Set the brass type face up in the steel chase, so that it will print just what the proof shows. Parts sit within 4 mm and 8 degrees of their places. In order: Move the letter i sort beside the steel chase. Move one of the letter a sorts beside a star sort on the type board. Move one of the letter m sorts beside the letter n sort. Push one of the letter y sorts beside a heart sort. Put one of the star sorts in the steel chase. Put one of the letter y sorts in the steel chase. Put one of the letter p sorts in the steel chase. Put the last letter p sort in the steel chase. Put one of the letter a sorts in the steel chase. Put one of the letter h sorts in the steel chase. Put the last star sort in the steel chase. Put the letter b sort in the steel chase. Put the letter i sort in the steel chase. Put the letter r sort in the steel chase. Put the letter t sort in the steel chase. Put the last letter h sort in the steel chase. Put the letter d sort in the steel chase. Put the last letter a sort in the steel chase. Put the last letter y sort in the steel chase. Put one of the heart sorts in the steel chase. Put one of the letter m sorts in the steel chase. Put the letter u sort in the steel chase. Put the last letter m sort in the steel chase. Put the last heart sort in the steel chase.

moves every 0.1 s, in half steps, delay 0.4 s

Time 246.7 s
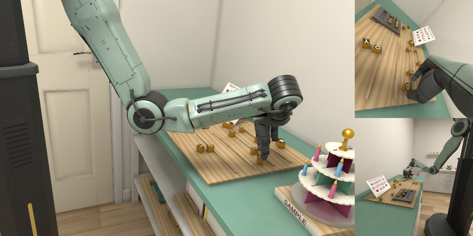C523 R568602434514599502511496599017t519530649i520581650m508552589r487549580e479567416

Ri500499501r500500501
R500500500t500503500i501496500
Rt500504500
Rt500501500i500499500
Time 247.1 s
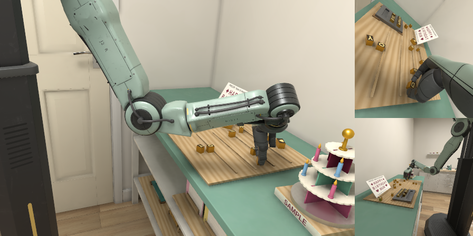C523 R567606433513599502511497599010t520534648i521576650m508552589r487548579e478568416

Rt500504499i500497499m500500498r500500499
Rt501508498i501493498m500499496r500500497
R500498500t501510497i501490497r500500496
R500488500i501491497m500500496
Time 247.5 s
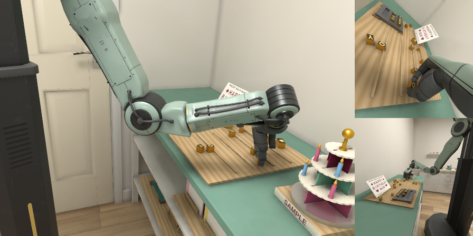C523 R567606433514599502511497599008t520536649i521574650m508552590r487548579e478568416

R498474504t501510497i501490497m500500496r500500497
R490458513500504500500t501510498m500500496r500500497
R479450528500510500500m500500496r500500497
R460454554503518499500m500500496r500501497
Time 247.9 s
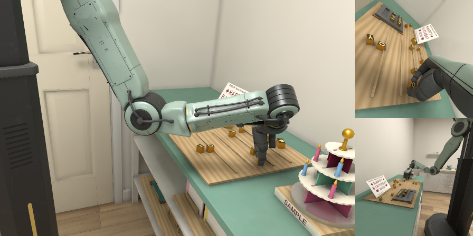C523 R567606433514599502511497599006t520537648i521574650m508551586r487548576e478568416

R442466579503526499500m500500496r500501497
R435480591503530499500
R434490593504530500500m500501497r500501497
R435496591504530500500
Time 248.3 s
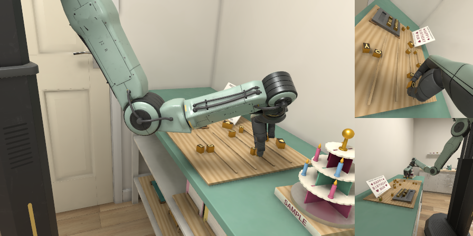C523 R565598436514599501515497599006t520537648i521573650m508552582r487548573e477569418

R436498590504532500500
R436498588503530499500m500502499r500502499
R438498584503528497500
R442500579503526497500
